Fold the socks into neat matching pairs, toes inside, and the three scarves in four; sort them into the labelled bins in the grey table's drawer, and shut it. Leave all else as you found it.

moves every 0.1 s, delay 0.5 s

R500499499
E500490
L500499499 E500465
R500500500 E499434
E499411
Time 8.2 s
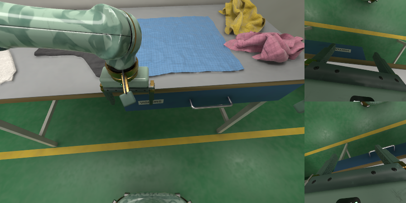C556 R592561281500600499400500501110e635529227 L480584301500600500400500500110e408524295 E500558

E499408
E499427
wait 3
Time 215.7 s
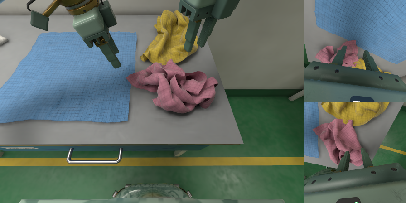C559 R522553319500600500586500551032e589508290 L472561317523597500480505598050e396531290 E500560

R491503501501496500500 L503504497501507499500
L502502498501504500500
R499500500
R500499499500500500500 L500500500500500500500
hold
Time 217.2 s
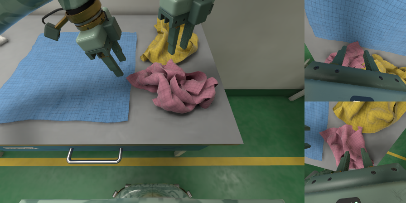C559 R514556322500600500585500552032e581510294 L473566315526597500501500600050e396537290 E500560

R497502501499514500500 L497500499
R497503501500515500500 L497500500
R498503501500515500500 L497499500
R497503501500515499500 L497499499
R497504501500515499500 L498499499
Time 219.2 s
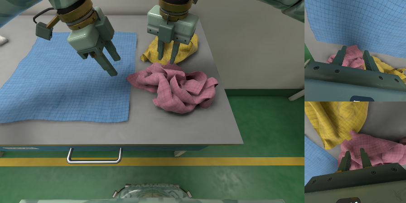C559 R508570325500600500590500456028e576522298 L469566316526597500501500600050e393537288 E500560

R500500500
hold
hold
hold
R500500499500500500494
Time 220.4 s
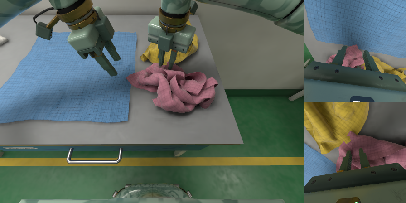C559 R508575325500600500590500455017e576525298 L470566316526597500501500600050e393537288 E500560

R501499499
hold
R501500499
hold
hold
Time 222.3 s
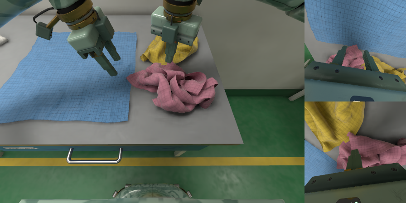C559 R511567325500600500590500455000e578520297 L470566316526597500501500600050e393537288 E500560

R515491498500493499500
R515492497501494500500
R515495497501495500500
R514496498500496500500
R512497498500496500500
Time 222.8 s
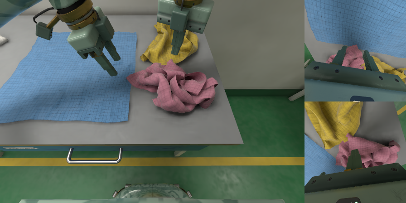C559 R515561325500600500592500462000e582515295 L470566316526597500501500600050e393537288 E500560

R507498498
hold
hold
hold
R505497498500498500510 L503500499501500503500
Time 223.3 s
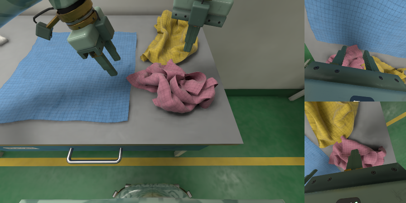C559 R523558324500600501596500472000e589514292 L470566316526597500501500600050e393537288 E500560

R510494497500497500518 L506500500501500506496
R514492495500496500500 L508501500500500509500
R515492494500495500513 L507502500500500510500
R517491493500495500500 L508503500500500511500
R519489492500495500514 L508504501500500512495
R521488491500494500500 L509505501501500512500
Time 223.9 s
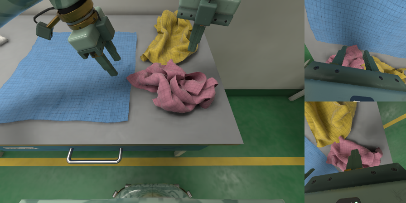C559 R526557324500600501597500475015e591513290 L470566316523597500501500600049e395535290 E500560

R521488490500493500507 L508505500501500512500
R523486488500494500500 L508506500500500512500
R525485487500495500504 L508506500500500510500
R525484485500495499500 L508507499500500508500
R525484483499495499503 L507508499501500507500
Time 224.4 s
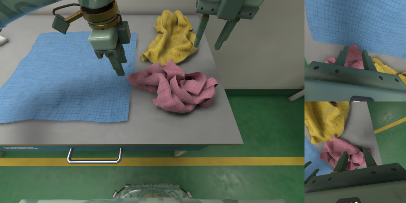C559 R535552320500600500599500484045e599510285 L475568316502600500501500600041e407527296 E500560

R520487486499496500500 L506509500501500506500e517503504
R514491490500497500500 L504510500500501506500
R507495495 L502513499
R502498498500499500500 L500513499500500501500
L500508499
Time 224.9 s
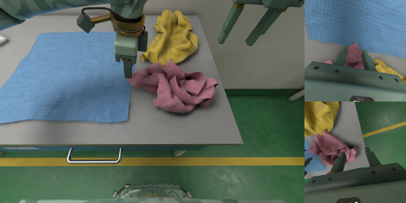C559 R548544313500600500600500495059e610506274 L479572317483599500501500600041e419522299 E500560

hold
L500499499
hold
hold
L500500500
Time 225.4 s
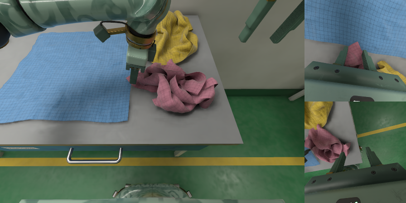C559 R554541310500600500600500499059e613506271 L480579317476597500501500600041e423526300 E500560

L500501500
L500502499
hold
L500501499
L500501500
L500502500
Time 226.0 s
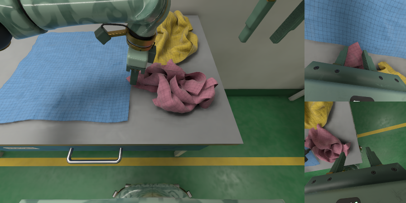C559 R554541310500600500600500499059e613506271 L480579317476597501501500600041e423526300 E500560

L500502499
L500501499500500500497
L500502499500500500496
L500502499500500500508
hold
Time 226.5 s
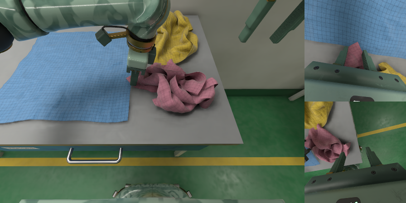C559 R554541310500600500600500499059e613506271 L480580317476597501501500600041e423527300 E500560

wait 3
L500501499500500500504
hold
L500501500500500500509
hold
L500501499500500500493
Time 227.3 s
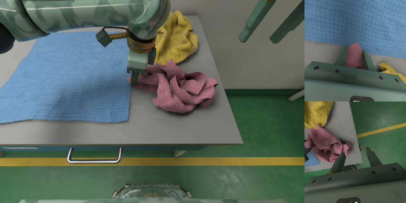C559 R554541310500600500600500499059e613506271 L481580317476597501501500600039e423527300 E500560

hold
hold
hold
L499502500500500500495
hold
L499501500
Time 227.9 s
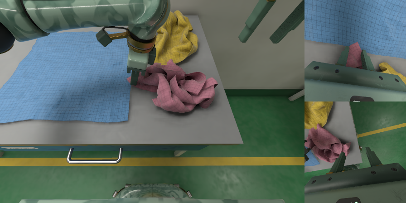C559 R554541310500600500600500499059e613506271 L481580317476597500501500600028e423527300 E500560

hold
L500501500500500501495
hold
hold
L499502499
L499501499500500500494
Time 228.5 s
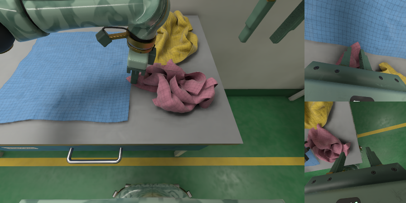C559 R554541310500600500600500499059e613506271 L481580317476597500501500600023e423527300 E500560

hold
hold
L500502500
L500502500500500500496
hold
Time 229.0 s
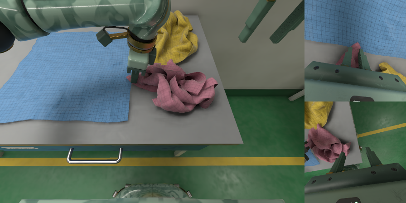C559 R554541310500600500600500499059e612506271 L481580317476597500502500600013e424527300 E500560

L499501499
hold
L500501500500500500495
hold
L499502499
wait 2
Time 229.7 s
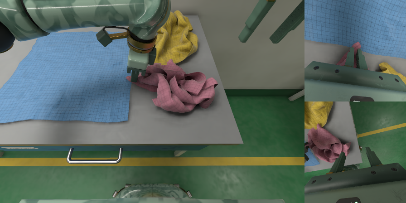C559 R554541310500600500600500499059e612506271 L481580317476597500502500600008e424527300 E500560

L500501500
hold
hold
hold
L499502499
hold
hold
L499501500
hold
hold
hold
L500502499
hold
hold
L499501500
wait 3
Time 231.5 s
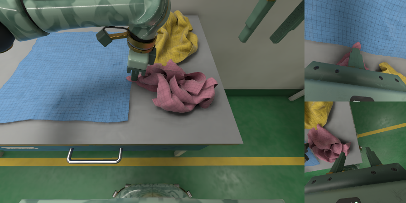C559 R554541310500600500600500499059e612506271 L481580317476597501502500600000e424527300 E500560

L500502499
hold
hold
hold
L499501500
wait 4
L500502499
hold
hold
hold
L499501499
hold
hold
hold
L500502500
hold
hold
hold
L499501499
hold
hold
hold
L500502500
hold
hold
hold
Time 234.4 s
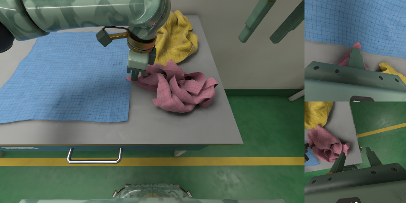C559 R554541310500600500600500499059e613506271 L481580317476597501502500600000e424527300 E500560

L499501499
hold
hold
hold
L500502500
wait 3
L501498500500500499500
L501496499500500498500
L502492499500499498500
L503490499500499497500
L504489500500500497500
L503489500500500497500
L503489499500500496500
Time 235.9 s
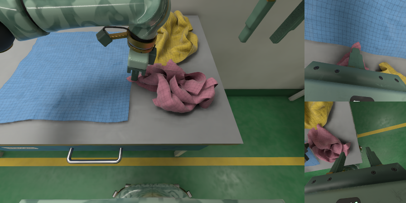C559 R554541310500600500600500499059e613506271 L481580317477597500502500600000e423526300 E500560

L503489499500500497500
L503491499500500498500
L502493499500500498500
L501496500
L500498500
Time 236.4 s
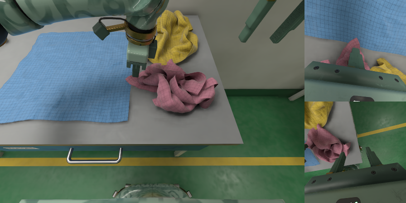C559 R554541310500600500600500499059e612506271 L483575317482598500501500600000e422524300 E500560

hold
hold
L500501498500500498512
L500502497500500496531
L499504497500500494500
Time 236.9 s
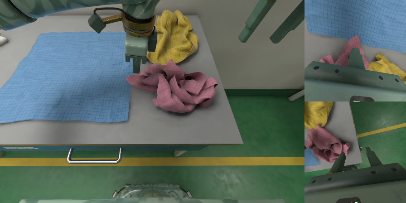C559 R554541310500600500600500499059e613506271 L484571317486599500501500600000e422522299 E500560

L499505497500500493520
L500506498500500493500
L501507498500500494500
L500509498500500496500
L500509499
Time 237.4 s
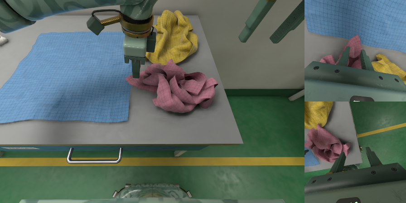C559 R554541310500600500600500499059e612506271 L484572316491600500501500600031e419525299 E500560

L500508499
L501507499
L500504500
hold
hold
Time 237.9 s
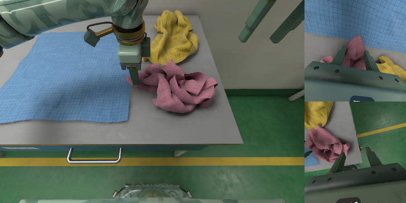C559 R554541310500600500600500499059e613506271 L484577315500600500501500600051e414532298 E500560

L500499499
hold
L500501499
L500502499
L500502499
L500502499
L500502500
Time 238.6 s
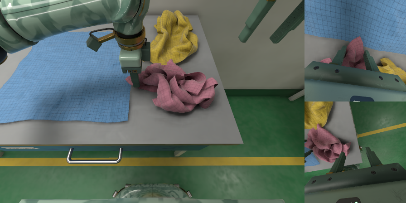C559 R554541310500600500600500499059e613506271 L484579315500600500501500600051e414534298 E500560

L500502500
L500502499
L500502499
hold
L500501500500500500494
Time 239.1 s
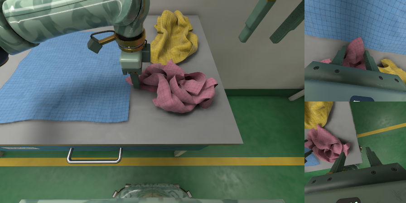C559 R554541310500600500600500499059e613506271 L484580315500600500501500600051e414535298 E500560

L500502500
hold
hold
L500502499500500500495
hold
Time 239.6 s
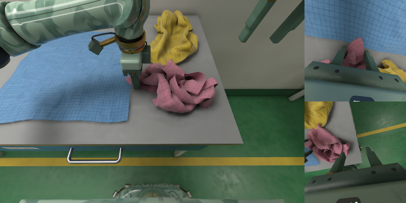C559 R554541310500600500600500499059e613506271 L484581315500600500501500600045e414535298 E500560

L500502499500500500495
hold
L499502500500500500494
hold
L500502500500500500495
hold
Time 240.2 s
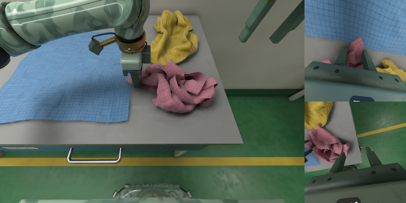C559 R554541310500600500600500499059e613506271 L484581315500600500501500600036e414535298 E500560

L500502499500500500494
hold
L499501499500500500495
hold
L500502500500500500495
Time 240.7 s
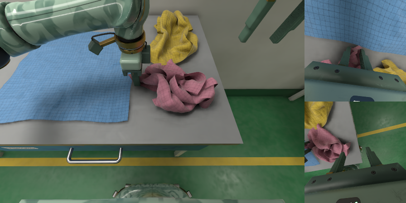C559 R554541310500600500600500499059e613506271 L484581315501600500501500600026e414535298 E500560

hold
hold
hold
L500502500500500500494
L500502500500500500494
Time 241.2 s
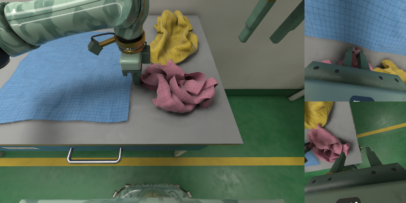C559 R554541310500600500600500499059e613506271 L484581315501600500501500600012e414535298 E500560

L500502499
hold
hold
hold
hold
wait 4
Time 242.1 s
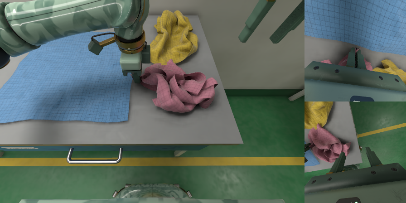C559 R554541310500600500600500499059e613506271 L484581315501600500501500600004e414535298 E500560

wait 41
L502493499500497501500
L505486499500494501500
L507480500500493500495
L507478500500493500500
L507477499500493500500
L508477500500492500500
L509477501502491499500
L509477501505490499500
L509477501506490498500
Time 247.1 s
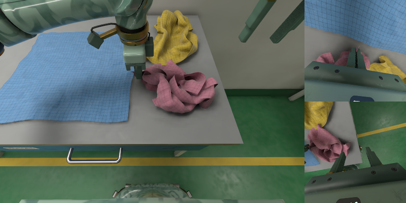C559 R554541310500600500600500499059e613506271 L487573315500600500491500600002e417528299 E500560

L509478502507490497500
L509479502508489497500
L510478502508489497500e507484497
L510478502508489497500e508485497
L509479503508488497500
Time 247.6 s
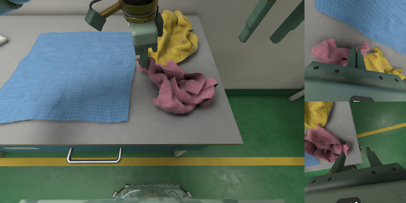C559 R554541310500600500600500499059e612506271 L491561316501600506474494596002e421516298 E500560

L509478503508488498500
L508478502509488498500
L507478502509488497500
L507477502509488497500
L506476502509488496500
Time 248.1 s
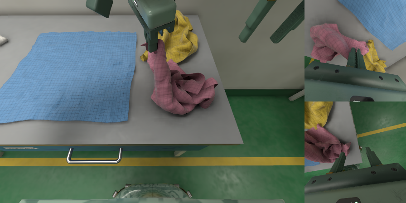C559 R554541310500600500600500499059e613506271 L497549318504597522453482586002e424506296 E500560

L506475502509488495500
L506474502508490493500
L506474502507492490500
L505474503507493489500
L505473502508493489500
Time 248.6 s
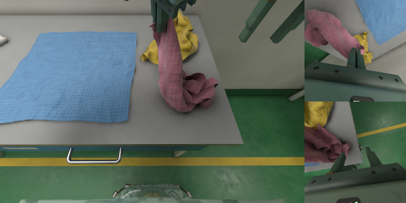C559 R554541310500600500600500499059e612506271 L501536319502592539433472569002e428494291 E500560

L506473502508493489500e496492494
L505474502508493489500e497495496
L504474502507493489500
L504475502507493489500
L504475501507494490500
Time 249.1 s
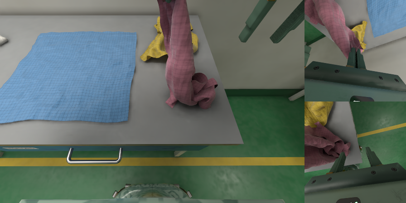C559 R554541310500600500600500499059e613506271 L504522321510585553418477553002e428487286 E500560

L503475501507494491500
L503476501506494491500
L503477501506494491500
L502478501506495491500
L501480501505495492500
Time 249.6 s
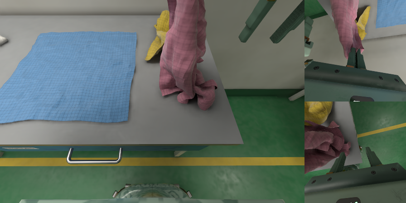C559 R554541310500600500600500499059e613506271 L507508322518573565409488539002e426483283 E500560

L500481501505495493500
L501483500505496493500e501499500
L501484500504496494500e502503503
L500486500504497495500e502502502
L500492501e501501501
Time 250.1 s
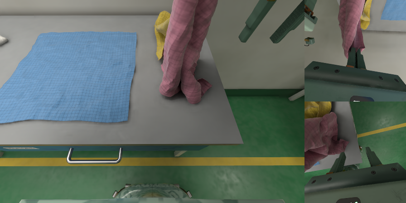C559 R554541310500600500600500499059e613506271 L508496323522563575404500528002e426479279 E500560

L499497500501499499500
L500499499
hold
hold
hold
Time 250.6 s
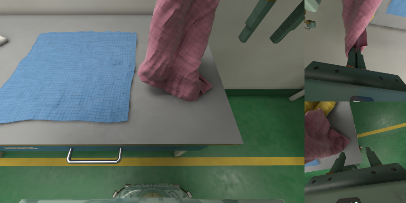C559 R554541310500600500600500499059e612506271 L508488324523555580403508523002e426479279 E500560

hold
hold
hold
hold
hold
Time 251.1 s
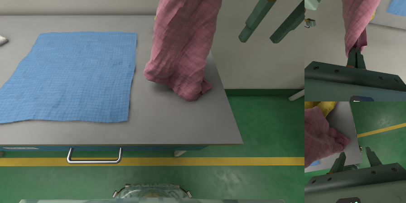C559 R554541310500600500600500499059e613506271 L508488324523555581403508522002e426479279 E500560

hold
hold
hold
hold
hold
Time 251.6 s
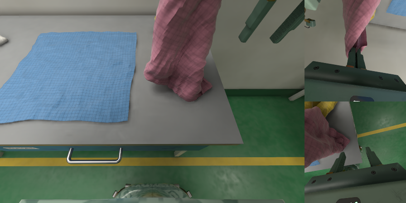C559 R554541310500600500600500499059e613506271 L508488324523555581403508522002e426479279 E500560

hold
hold
hold
hold
hold
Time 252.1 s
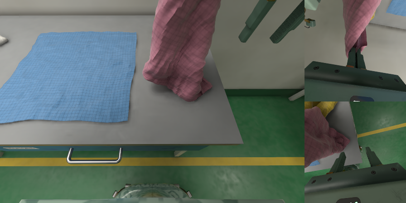C559 R554541310500600500600500499059e613506271 L508488324523555581403508522002e426479279 E500560

hold
hold
hold
R500497499 L499497498
R500493499e499494498 L500493498e499493496
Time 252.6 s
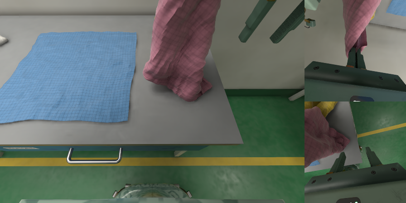C559 R554541310500600500600500499059e613506271 L508488324523555581403508522002e426479279 E500560

R500489498e498489497 L500488498e499487493
R500485497501500499500e498485496 L500484496e499484492
R500482498e497482495 L500482497e499482491
R500478499e497479494 L500479499e500480490
R500475499e496477493 L500475498501500500500e501479490
R500476499e496477493 L500475498e501480491
R499479499e497479494 L499479499e501482493
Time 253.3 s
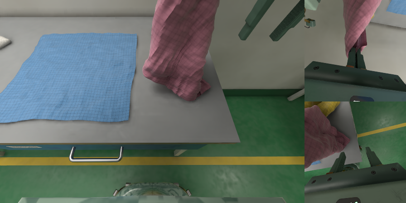C559 R554541312500600500600500499059e612506272 L508488326523555581403508522002e426478279 E500560

R499481500e497481494 L500481499e500482494
R500479500e497478493 L500478499e501480493
R500478499501500500500e497477493 L500477499e501480493
R500478499e497478493 L500478499e501481493
R500480500e497479494 L500481499e501482494
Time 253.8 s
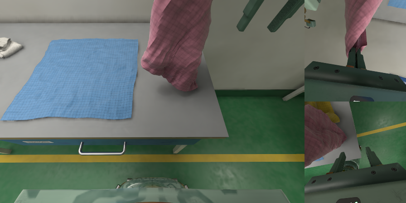C559 R554539318501600500600499499059e610504275 L508487331523554581403508522002e427478280 E500560

R500480500e497479494 L500480499e501482494
R500480499e497479494 L500479499e501482494
R500480499e497479495 L500480499e501482494
R500479499e496479495 L500479500e501482495
R500480500e497478495 L499479500e501482495
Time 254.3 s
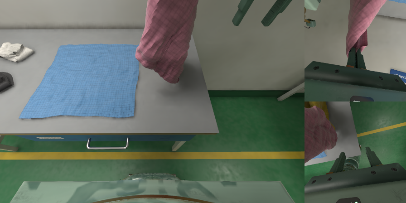C559 R554540324501600501600499499059e607504278 L508487338523554581403508522002e428480283 E500560

R500479500e496478495 L500479499e501481495
R499478499e496477495 L500478499e502481494
R499479499500500501500e496478495 L500480500e502482495
R500481500e497480496 L500482500e501483496
R500481500500500500500e497479496 L500480500e501482496
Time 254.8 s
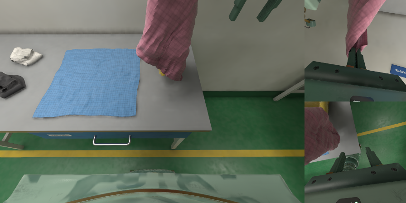C559 R554540330501600501600499499059e605504281 L508488344523554581403508522002e428481286 E500560

R500479500e496477496 L499477499e501481495
R500479499e496478496 L499479499e502482496
R500480499e496480497 L500481500e502483497
R500480500e496479497 L500480500e502482497
R500479500e496477496 L500479500e502482496
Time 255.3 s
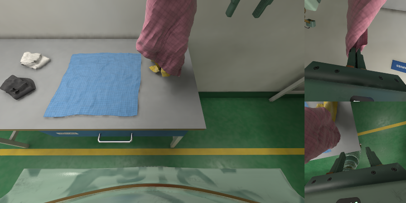C559 R554541336500600500600500499059e603503284 L508488349523554581403508522002e430483288 E500560

R500481500e496479497 L500480499e502483497
R500481500500500500500e496480498 L500481500e502484498
R499481500e496480498 L500481501e502483498
R500483500e497480498 L500483500499500500500e501484498
R500486500e498482498 L500486500e500485499
